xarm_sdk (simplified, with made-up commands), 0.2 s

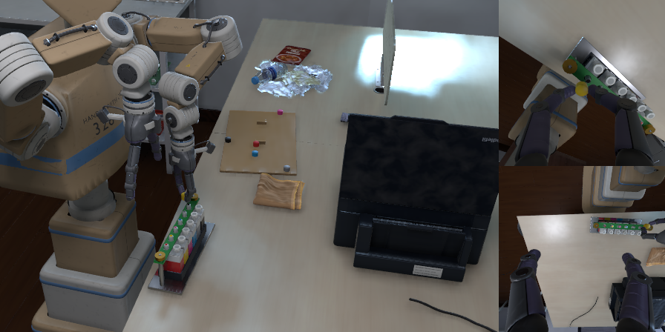R 280 -246 386, 0 0 -100, 0 100 0, 126, tips 0 -74 146, 0 74 147. L 260 34 136, 0 0 -100, 67 -74 0, 17, tips 0 17 146, 0 -16 147. Base. Camera 728 -1222 1094, -19 82 -55, 97 24 2
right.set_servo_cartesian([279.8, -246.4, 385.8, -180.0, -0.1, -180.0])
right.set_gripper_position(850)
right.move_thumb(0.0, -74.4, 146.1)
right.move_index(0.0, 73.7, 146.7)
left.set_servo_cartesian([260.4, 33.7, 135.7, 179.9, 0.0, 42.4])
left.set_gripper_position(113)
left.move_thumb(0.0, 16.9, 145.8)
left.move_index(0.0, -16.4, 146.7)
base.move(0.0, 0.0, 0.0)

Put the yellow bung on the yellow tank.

right.set_servo_cartesian([280.2, -244.8, 385.9, -179.9, -0.1, -180.0])
right.move_index(0.0, 73.6, 146.8)
left.set_servo_cartesian([260.6, 34.9, 135.6, 179.8, 0.1, 42.4])
left.set_gripper_position(13)
left.move_thumb(0.0, 14.1, 144.5)
left.move_index(0.0, -11.8, 144.9)
base.move(3.0, -31.2, -0.1)
